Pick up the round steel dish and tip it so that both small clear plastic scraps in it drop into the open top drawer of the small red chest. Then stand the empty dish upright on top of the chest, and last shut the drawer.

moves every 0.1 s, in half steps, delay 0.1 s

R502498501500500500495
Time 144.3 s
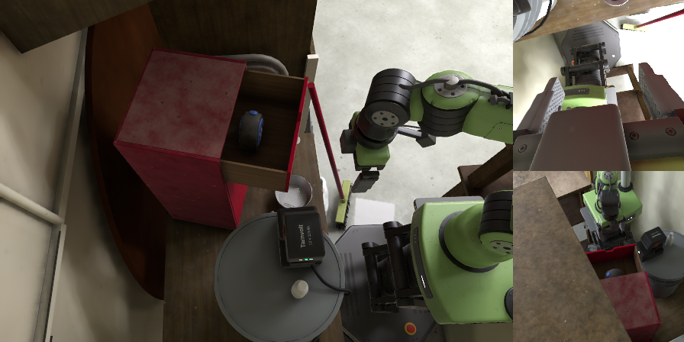C567 R545671324500600500498500600094e606604304

R501504503499502502500
R501516507499502506480
R498538517500506513500
R495562527500510521476
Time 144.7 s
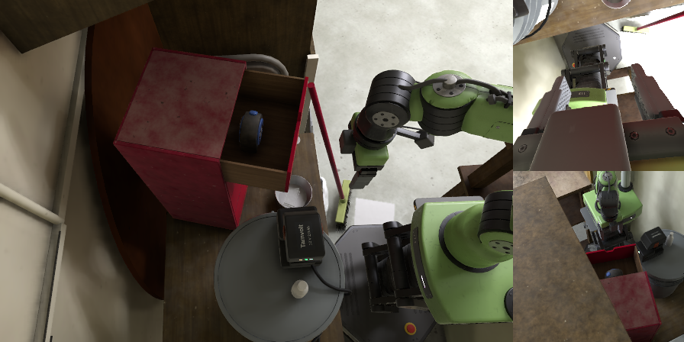C567 R545674325497600500499500600074e607604304

R491582534498514529500
R488596539498518533477
R486604543498518538500
R486606543498518538491
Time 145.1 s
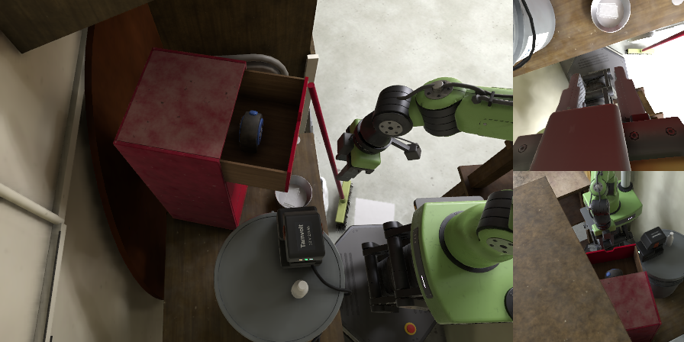C567 R542692332478598500509502600037e607604306

R487608541498518538500
R487608541498520538500
R488606539498520538500
R490606540498518538500
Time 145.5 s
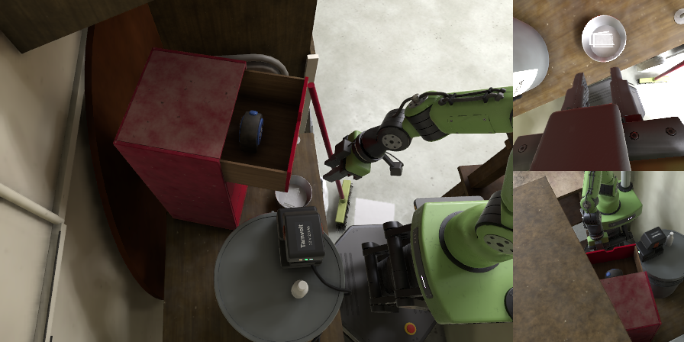C567 R539714340454589503521508597030e599608317

R490606540501518537500
R490606540501520537500
R493600535499518536500
R495590531499516531500
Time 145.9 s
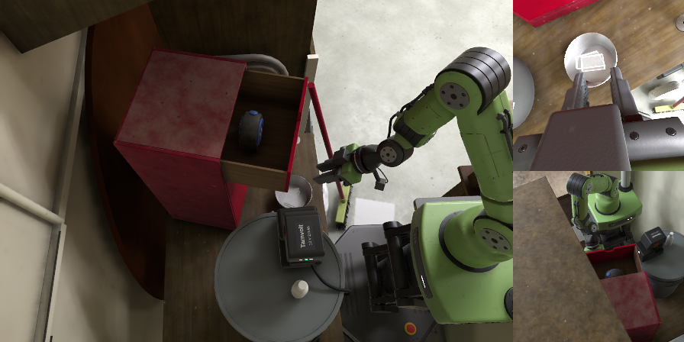C567 R536736347434574509530516594030e586627342

R497566526500514525500
R499544515499510518500
R501522507
R501508503
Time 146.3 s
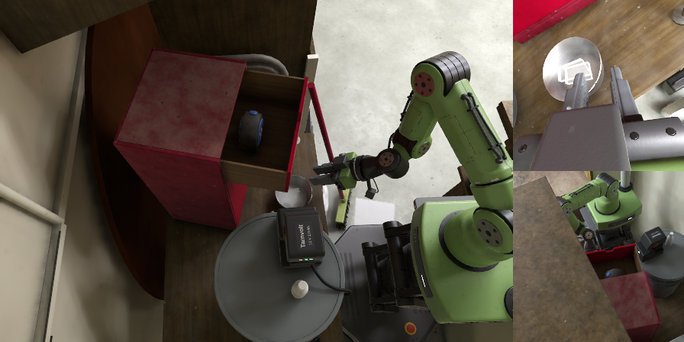C567 R535749352424564515536522591030e590655366

hold
hold
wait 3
R503496499
hold
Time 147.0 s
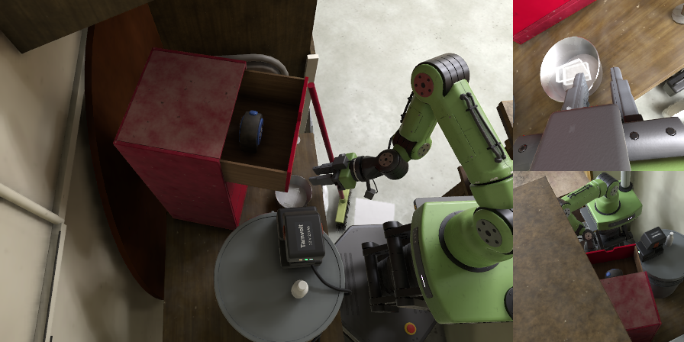C567 R535750352424563515535522591030e592658368

hold
R501498498
R493500501
R482506504
R468516508
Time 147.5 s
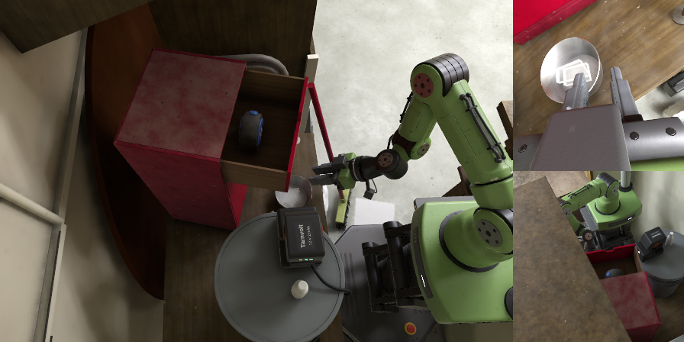C567 R534750353424563515535522591030e591658367

R457524508
R455528508
R462526507
R477520506
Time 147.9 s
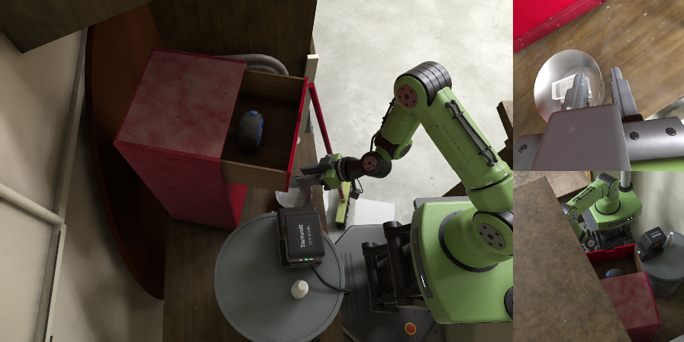C567 R525755354424563514535522591030e582659363

R487512502e494516499
Re503506504
hold
hold
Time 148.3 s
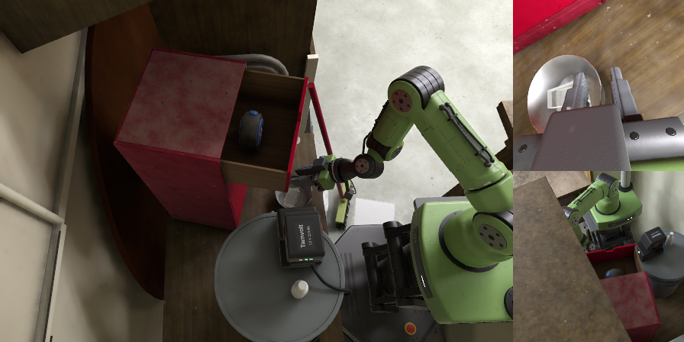C567 R523758355424563515535522591030e580662362

R501498498500500500470
hold
hold
hold
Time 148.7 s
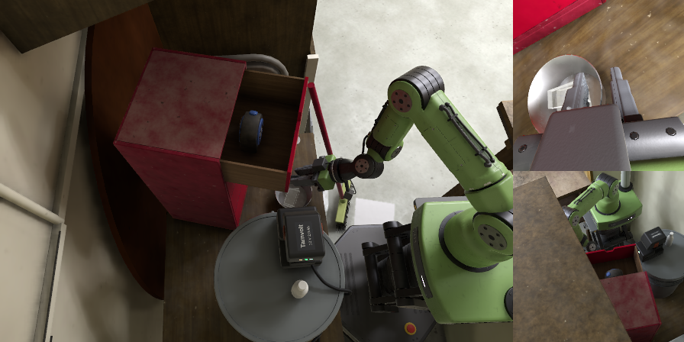C567 R523758355424563515535522591030e580662362

hold
hold
hold
hold
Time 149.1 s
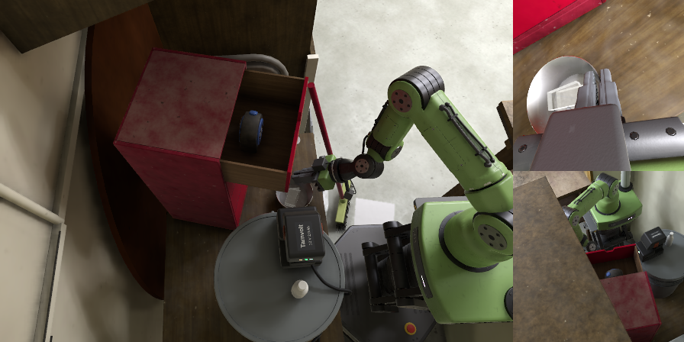C567 R523758355424563515535522591007e580662362

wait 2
R503492499
R503478499e500486500
R503460499e499468502
R500444500e499452502
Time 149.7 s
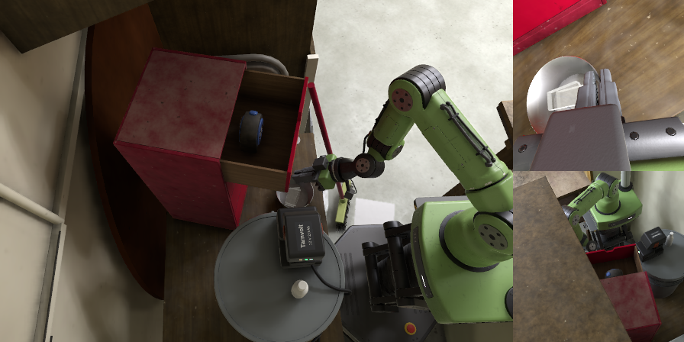C567 R523755355424563515535522591007e580661362

R503446499e500450500
R503450499e500456500
R503460499e501466503
R501478498
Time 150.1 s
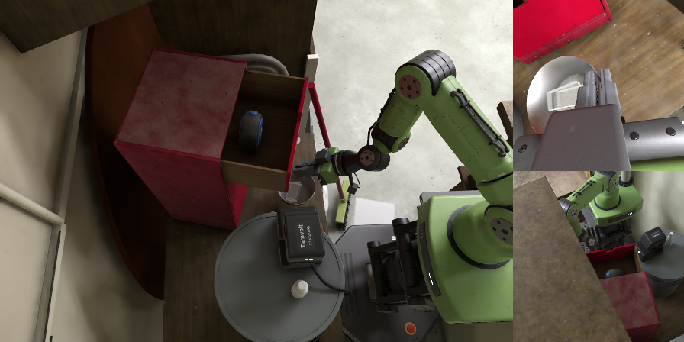C567 R523745355424563515535522591007e579650362

hold
R503502499499500502500
R503496499
hold
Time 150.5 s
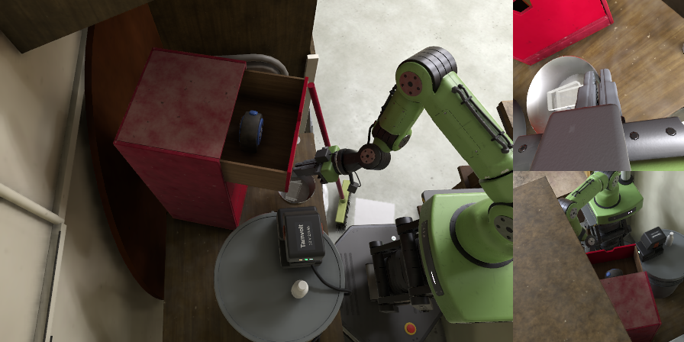C567 R523744355424563515535522591007e579648362

hold
R505488498500498500500
R514478496500494500500
R524458493500490500500
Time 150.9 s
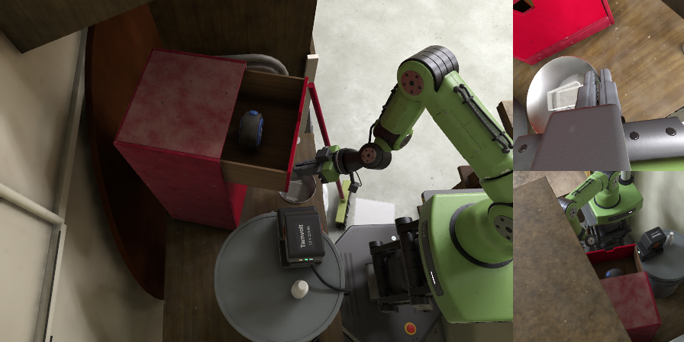C567 R523743355424563514534522591007e580647363

R533436493502486501500
R534412491502480501500
R531394489500478500500
R525384488500478500500
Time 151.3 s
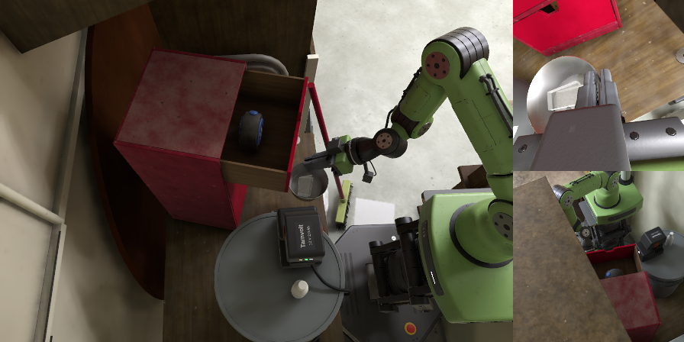C567 R529729353422563506524521595007e588636363

R517380489500480500500
R510378490499480502500
R507378492499482502500
R504378493502482501500
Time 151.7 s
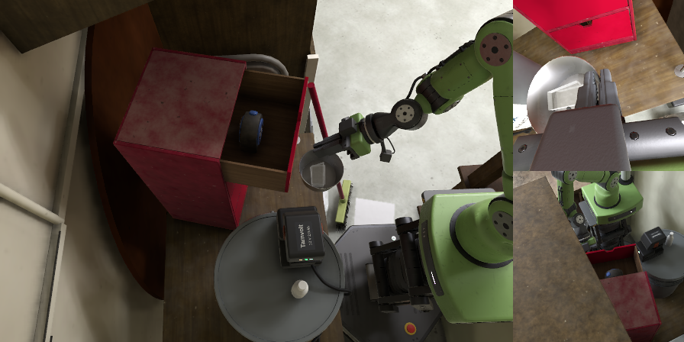C567 R532705351422563495510521597007e598613351

R499378493502484501500
R497378494500486500500
R497378494500488500500
R498380495500490500500
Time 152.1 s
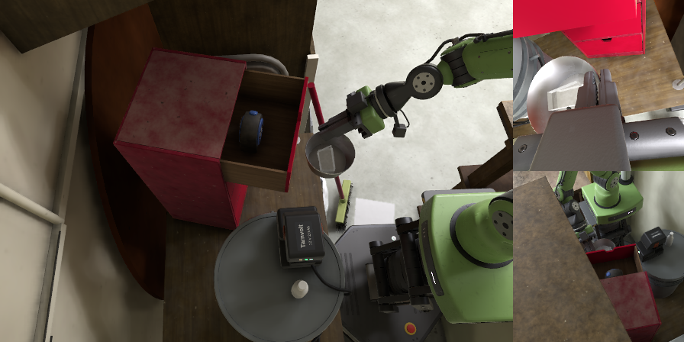C567 R532680350424563487499520598007e607598334

R498380495502494501500
R497380494504496500500
R494380494510498499500
R488384496520498497500
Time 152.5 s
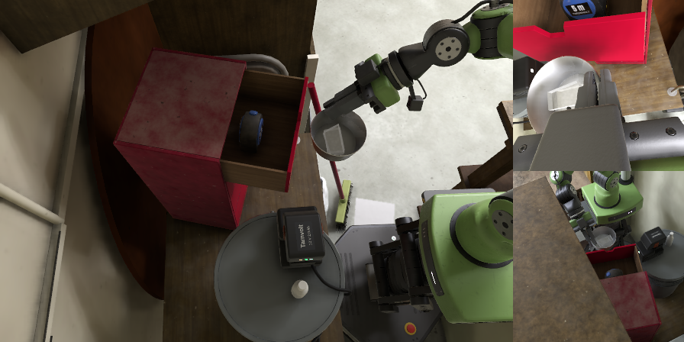C567 R531656349425564485495517598007e613592321

R480388498527498496500
R470400502532496495500
R457412504537496495500
R447430505540496494500
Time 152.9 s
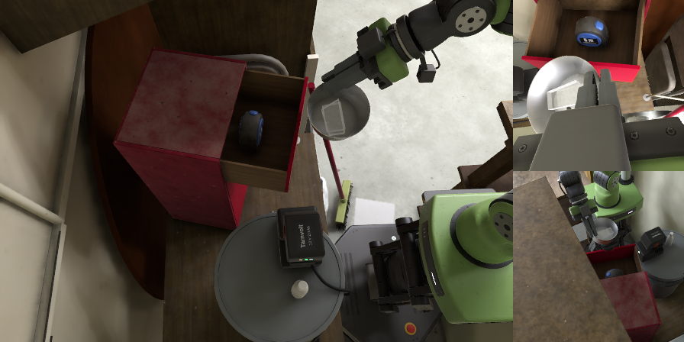C567 R527635349428569497493497600007e615589311

R440446506541496495500
R438464505541494495500
R439476503539494496500
R444486504539496496500
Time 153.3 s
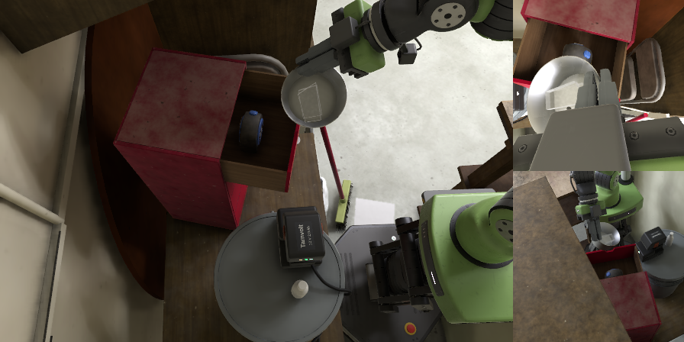C567 R514625350430570514489470595007e611589310

R449494502541496495500
R457498500543496496500
R462500498543496496500
R470500497541496495500
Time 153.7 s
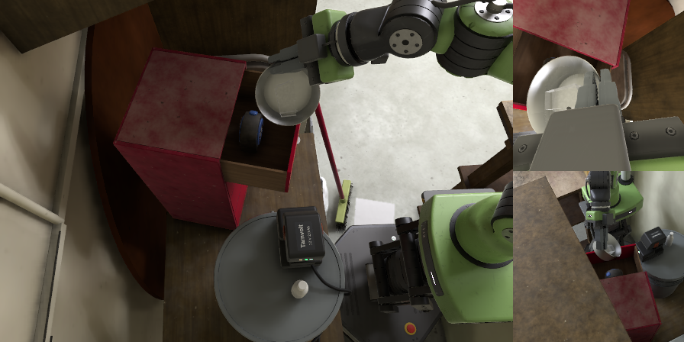C567 R503624349431566531485445582007e605590308

R474500497541496495500
R480498496543496496500
R486496492542494498500
R492494489540494497500
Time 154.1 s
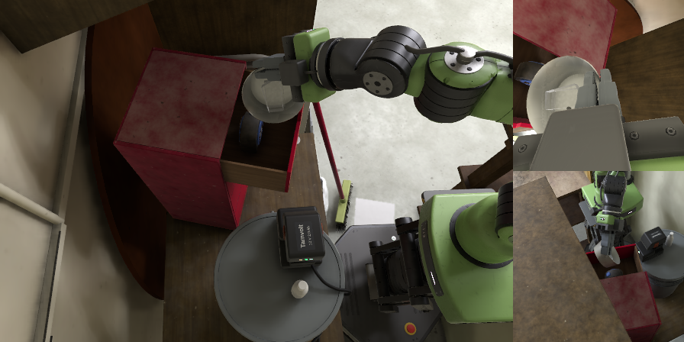C567 R497624348432556547481424562007e600591304

R498492487540496497500
R500494487541496500500
R500494487541496500500
R501494485539496499500
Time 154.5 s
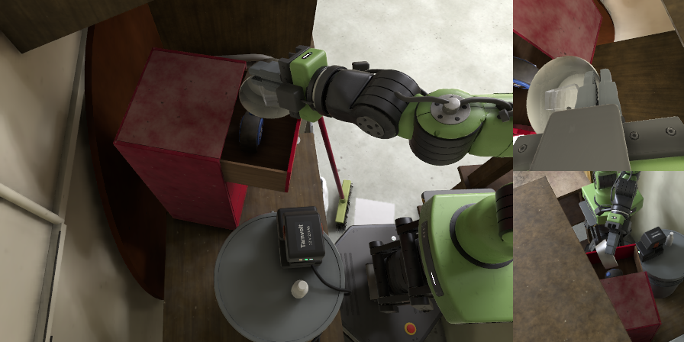C567 R496623345430541559478409536007e598591301

R501494485539496499500
R503494486541498500500
R503496486541498500500
R501498485541500500500
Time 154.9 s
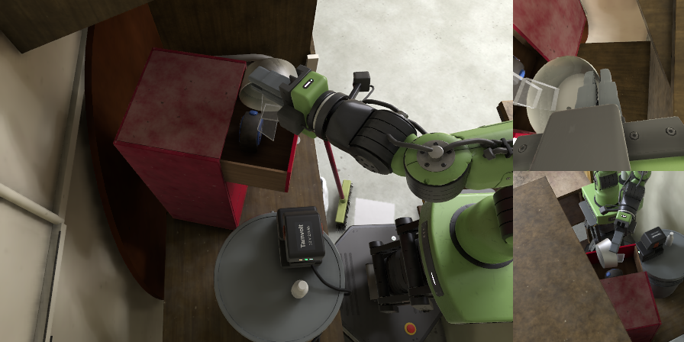C567 R496622342429523567477403508007e596592298

R503500486541500500500
R502500488541500500500
R502500488541500500500e457520491
R501502489537502499500
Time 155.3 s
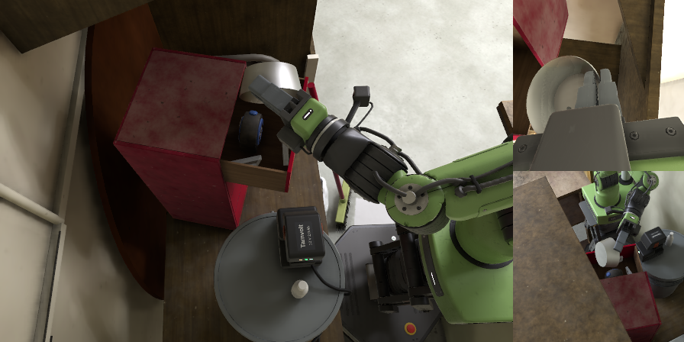C567 R496622339429503570476405480007e591594294

R503502490531502501500
R504502493524500502500
R503500495518500501500e483512482
R503498499
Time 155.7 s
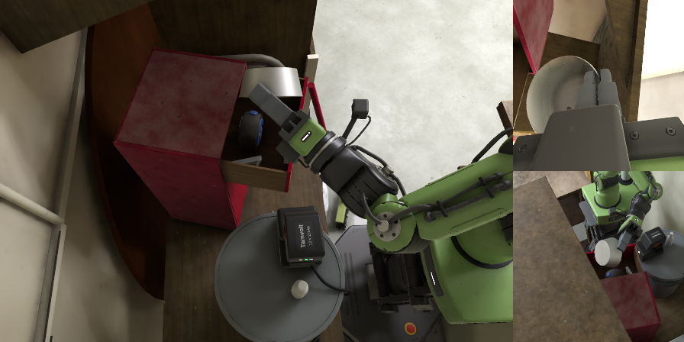C567 R496623336429488570476411460007e583598292

hold
R503496504500500500500
hold
hold
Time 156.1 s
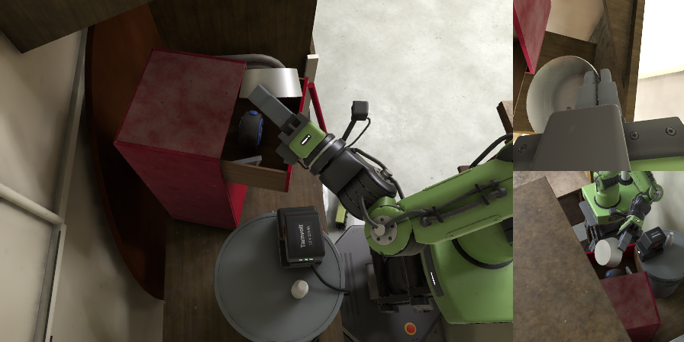C567 R496623336429487569476412458007e582599291

R503498504497500501500
R504496505493502501500
R504492509486504501500
R504490514477506501500
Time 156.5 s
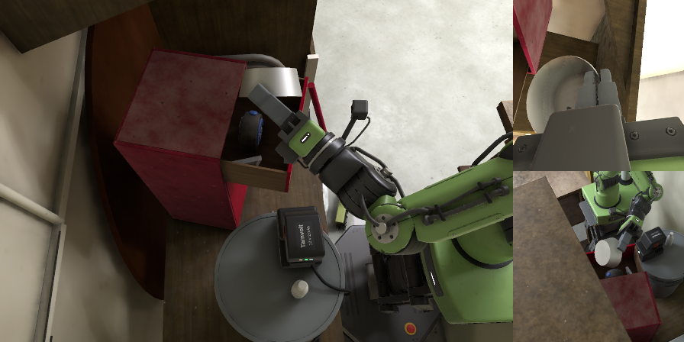C567 R496623336430489570476411462007e583599291

R502490517468508501500
R502490517465510502500
R502492517462510502500
R504494518461510504500
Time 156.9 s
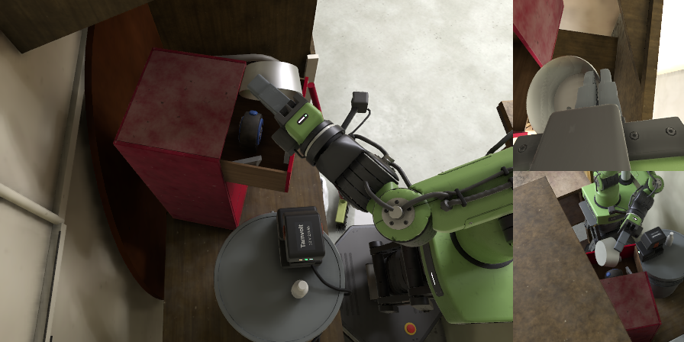C567 R496621339435505575475404484007e587597292

R506496519461510504500
R507496517463510505500
R507498517463510505500
R505500516462508507500
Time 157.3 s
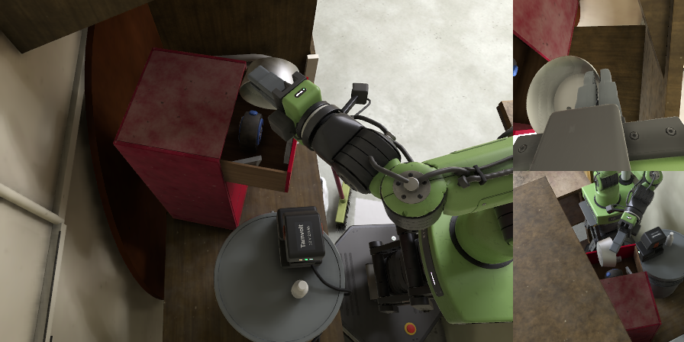C567 R496621343440524576478403513007e589595294

R503500515464510508500
R504498514464510508500
R502498513464510508500
R500496513463510510500
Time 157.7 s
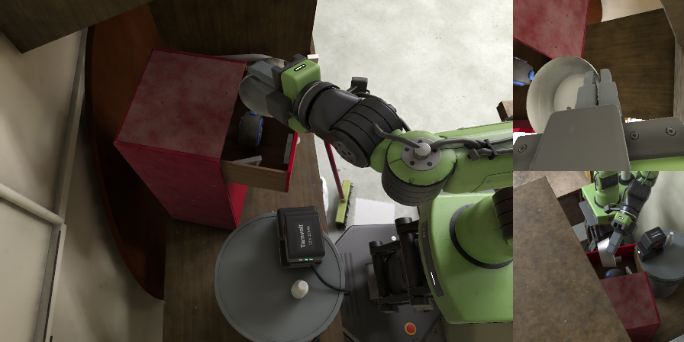C567 R497621345443541572484409539007e589595296

R498494512463510510500
R494494511464510512500
R493494512464510512500
R491496513464510512500
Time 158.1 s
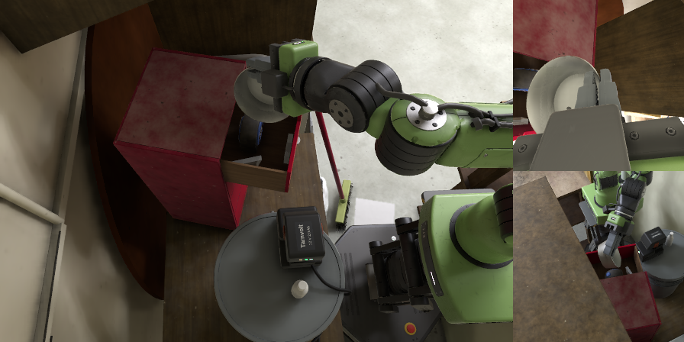C567 R495621347445554563495422562007e586596299

R489498512464508512500
R487502511466508513500
R484502512466510513500
R482506513465510515500
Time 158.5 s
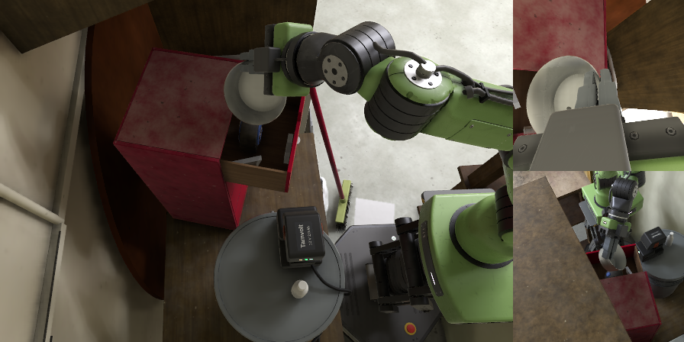C567 R492621350443564551505441580007e582599303

R477510513465510515500
R476512514466510516500
R475514514466510516500
R473516513465510518500
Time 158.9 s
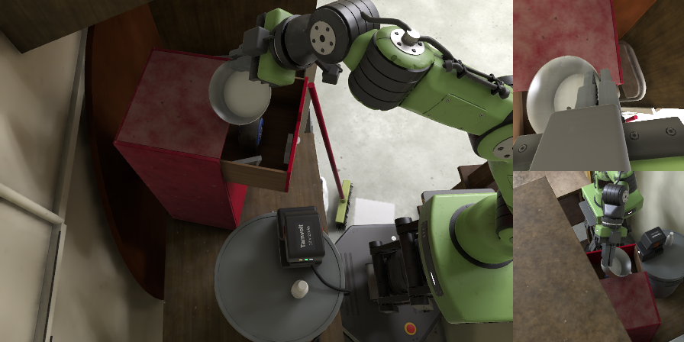C567 R487624352440570539517463591007e577603309

R470518513465508518500
R467518514467508519500
R464520512467510519500e472534535
R460522510468510521500e471538532
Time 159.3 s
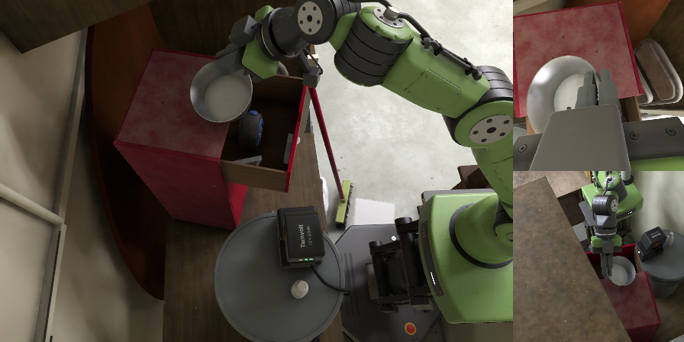C567 R480628355433570526526489596007e573608317

R459524509469510520500e475536530
R461524509473508517500e480532528
R471522507479506514500e487526525
R481520506485504510500
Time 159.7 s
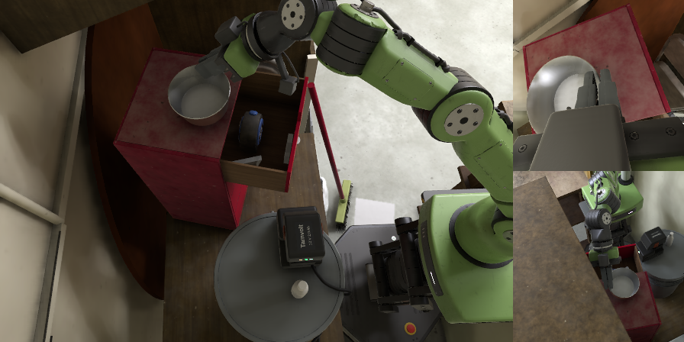C567 R471634357426565516532513594007e568615323

R492518502492502507500
R500514500
R504508497
R504504497
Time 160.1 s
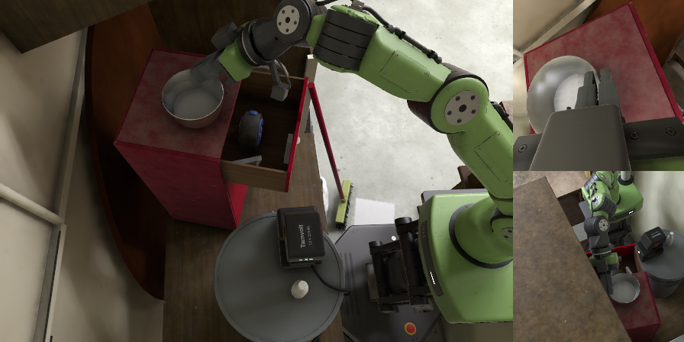C567 R469638357424563514533519592007e568617327

hold
hold
R504498500500500500523
hold
hold
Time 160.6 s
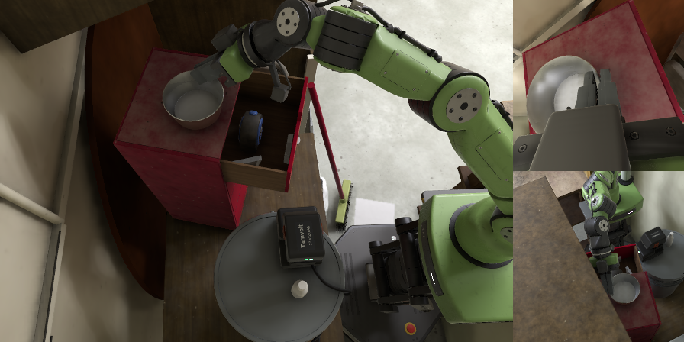C567 R469638357424563514533519592007e569617328

hold
R503498499
hold
hold
R508494498
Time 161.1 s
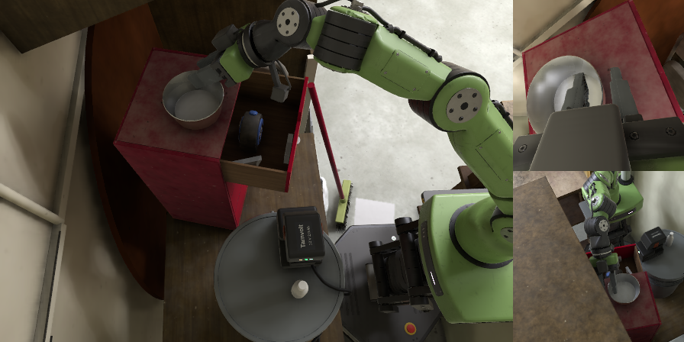C567 R469638357424563514533519592030e569617328

R515486497
R532474495
R551464489
R576462482501500498500
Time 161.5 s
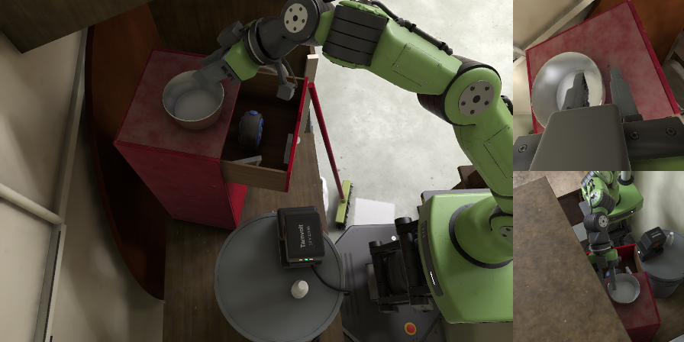C567 R473635356424563514533519592030e572615329

R594466473503496495500
R605480466507494492500e598456528
R608498460508490489500
R609516459509488487500
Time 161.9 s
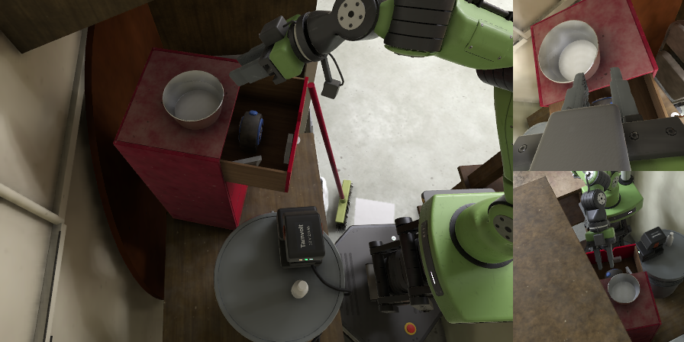C567 R491630351426565515531515594030e590605335

R607530458509488484500
R602546459509488484500
R593560459510488485500e572498518
R578576465508490489500
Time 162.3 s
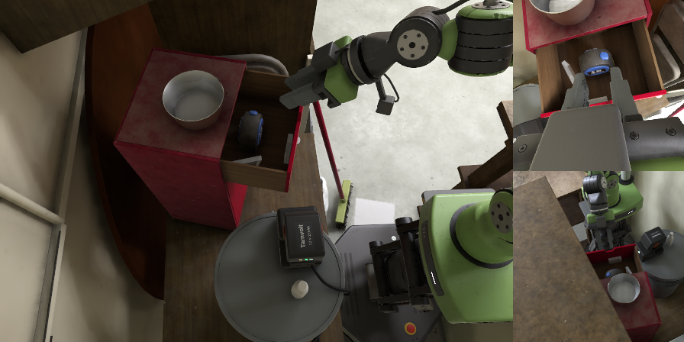C567 R512637343431571514525505597030e610600338

R561590472505494491500
R540596481501496494500
R520592488
R508574493
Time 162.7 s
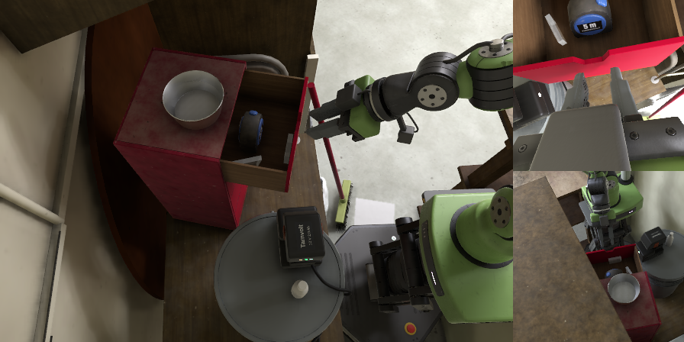C567 R523655337434574514521500598030e619602344

R502550496
R501524498
R501508498
hold
